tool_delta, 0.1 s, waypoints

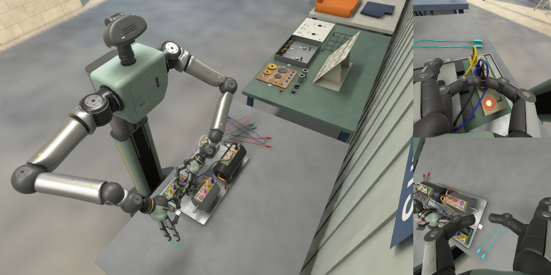R -147 998 476, 61 77 19, -11 32 -94, 22, tips 0 -21 129, 23 101 131, 0 19 130, -23 103 129. L -192 1188 738, -70 49 -52, -59 1 80, 4, tips 0 13 129, 23 -77 145, 0 -9 131, -23 -81 144. Base. Camera 1247, -3 75 66, 100 4 0

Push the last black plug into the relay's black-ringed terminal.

R500499500500500500499t500501500i500502498m500500500r500500500 L500500499501499501496t500479484i500498500m500532471r500502501 B500501500
